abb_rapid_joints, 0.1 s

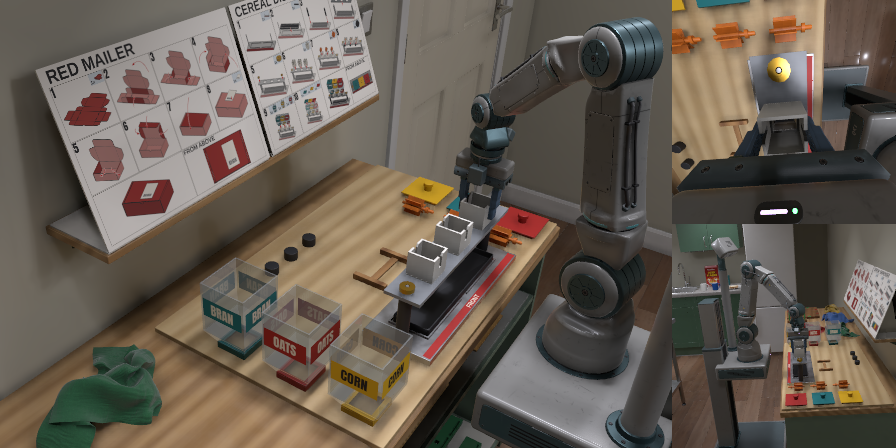R joints 9 5 -22 128 3 47 56, 367 -173 173, 0 0 -100, -100 -2 0, 56. Torso joints 481. Base. Camera -115 1111 967, 46 -71 -54, -82 -57 4
MoveAbsJ [8.9,5.4,-21.8,127.9,3.1,47.2,56.5], vmax, fine, tool0;
g_MoveTo 55.6;
Set_torso [481.2];
Set_base [0.0,0.0,0.0];

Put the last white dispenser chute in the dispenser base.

g_MoveTo 69.6;
Set_base [-0.1,0.0,0.0];
